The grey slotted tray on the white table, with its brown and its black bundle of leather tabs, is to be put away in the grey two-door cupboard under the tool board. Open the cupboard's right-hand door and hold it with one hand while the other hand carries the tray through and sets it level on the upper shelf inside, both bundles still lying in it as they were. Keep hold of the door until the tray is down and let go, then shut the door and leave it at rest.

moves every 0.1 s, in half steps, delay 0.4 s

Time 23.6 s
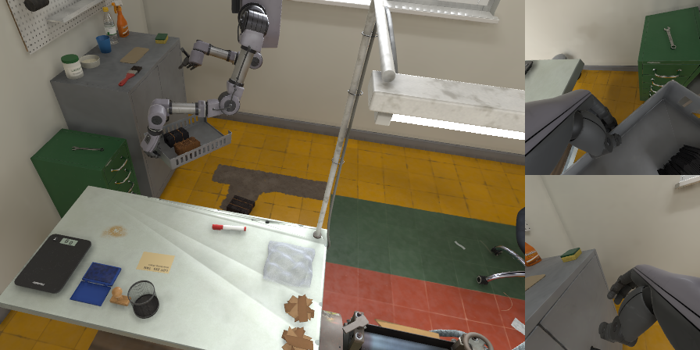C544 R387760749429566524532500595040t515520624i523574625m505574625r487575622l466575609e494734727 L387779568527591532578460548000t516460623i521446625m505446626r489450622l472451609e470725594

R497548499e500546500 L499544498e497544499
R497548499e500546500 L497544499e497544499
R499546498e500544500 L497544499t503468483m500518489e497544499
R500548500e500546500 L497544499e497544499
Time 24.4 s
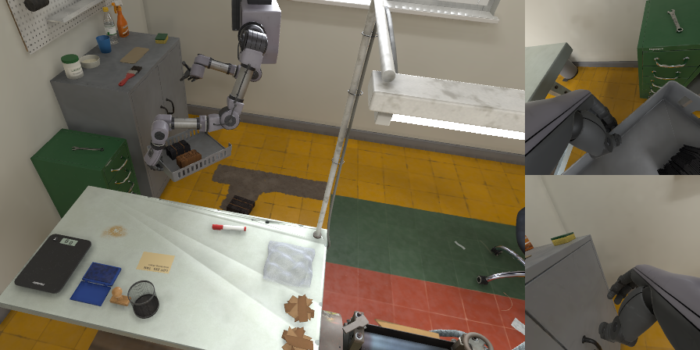C544 R387779749429566524532500595040t515520624i523574625m505574625r487575622l466575609e494754727 L387799568527591532578460548000t516460623i521446625m505446626r489450622l472451609e470745594

R499548498e500546500 L497542499e497544499
R498546501e500546500 L499542498e497544499
R500546500e501546502 L499544498e497544499
R500546500e500546500 L497544499e497544499
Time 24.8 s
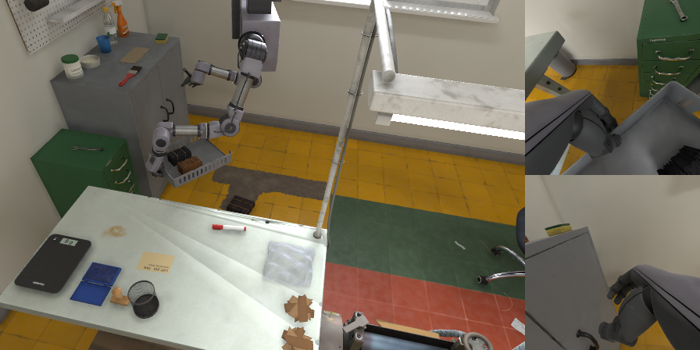C544 R387789749429566524532500595040t515520624i523574625m505574625r487575622l466575609e494763727 L387809568527591532578460548000t516461623i521446625m505446626r489451622l472451609e470755594

R499546498e500546500 L497542499e497544499
R497546499e500546500 L497542499e497544499
R497542499e500546500 L499538498e497544499
R500534500e500544500 L499530498e499542496
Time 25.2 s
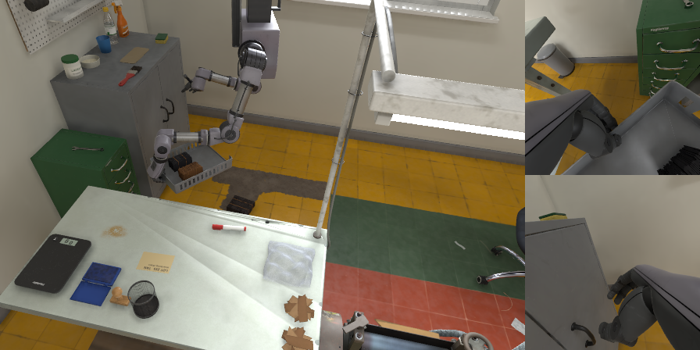C544 R387799749429566524532500595040t515520624i523574625m505574625r487575622l466575609e494773727 L387819568527591532578460548000t516461623i521446625m505446626r489451622l472451609e470765594

R500528500e500536500 L497524499e499534496
R499520498e500522500 L497516499e497520499
R497510499 L497506497
hold
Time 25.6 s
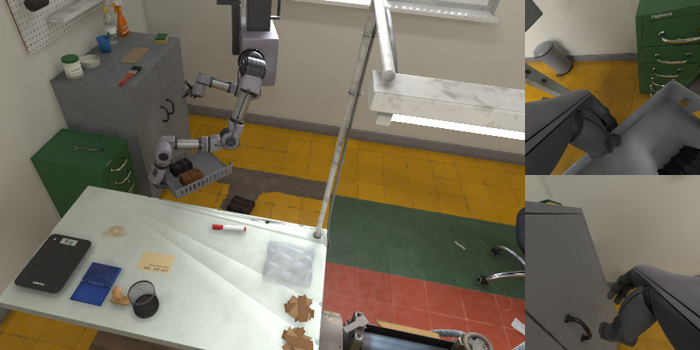C544 R387809749429566524532500595040t515520624i523574625m505574625r487575622l466575609e494784727 L387829569527591532578460548000t516461623i521446625m505446626r489451622l472451609e470775594

hold
hold
R502502499 L500498500
hold
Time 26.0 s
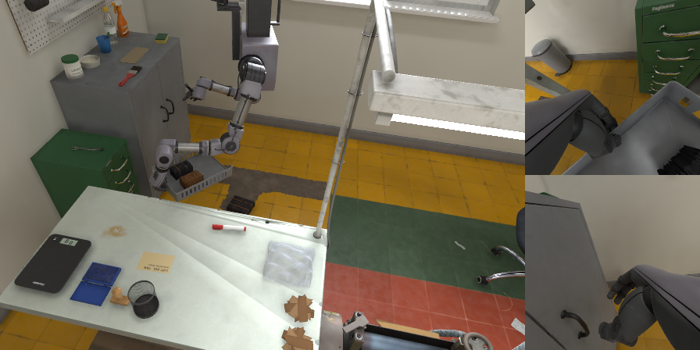C544 R387813749429566524532500595040t515520624i523574625m505574625r487575622l466575609e494789727 L387833569527591532578460548000t516461623i521446625m505446626r489451622l472451609e470780594

R494506502
R485512505
R474522511
R462534518500498500500 Lt503468484i498522489
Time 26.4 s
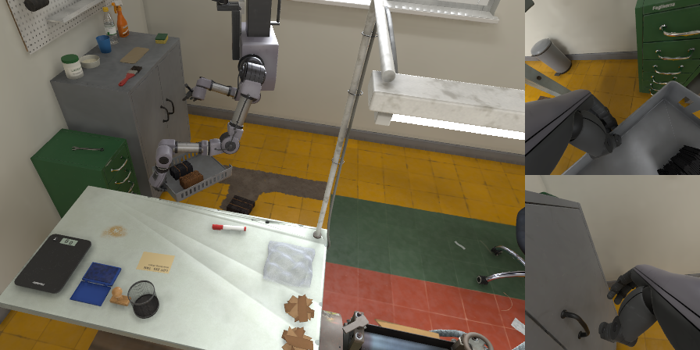C544 R387813749429566524532500595040t515520624i523574625m505574625r487575622l466575609e494789727 L387833568527591532578460548000t516461623i521446625m505446626r489451622l472451609e469780594

R452544521
R447548525
R446548523
R448550522499498498500
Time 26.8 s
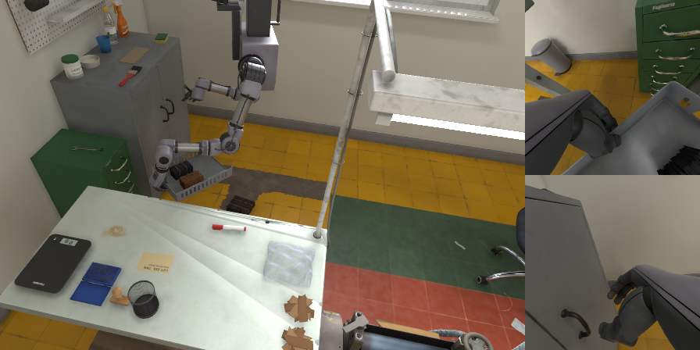C544 R385816750429566524532500595040t515520624i523574625m505574625r487575622l466575609e492789730 L387833568527591532578460548000t516461623i521446625m505446626r489451622l472451609e469780594

R452546519
R458540514
R465532510
R473526507
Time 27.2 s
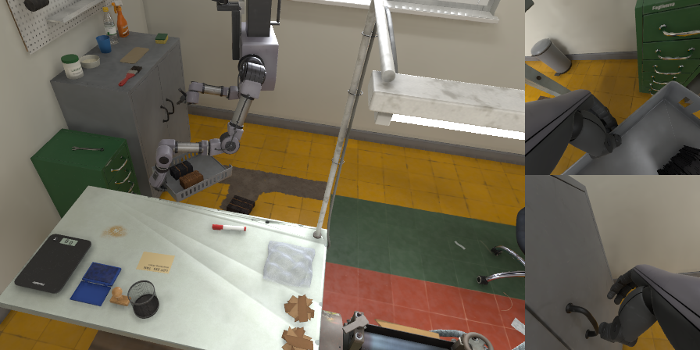C544 R374825755429566524531500595040t515520624i523574625m505574625r487575622l466575609e481790737 L387833569527591532578460548000t516461623i521446625m505446626r489451622l472451609e470780594

R477520506
R479518507 Lm500519488r501507496
R485514505
R492508501
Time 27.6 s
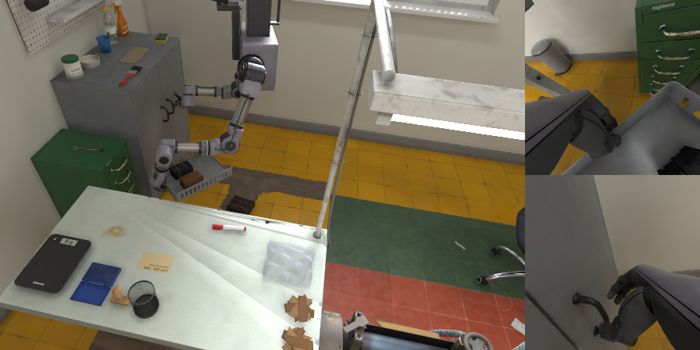C544 R365834759429567523531500595040t515520624i523574625m505574625r487575622l466575609e471789740 L387833569527591532578460548000t516461623i521446625m505446626r489451622l472451609e470780594

R497502499
hold
hold
Rt500503500i500497500m500498500r500497500l501497500 L508498504504504494500
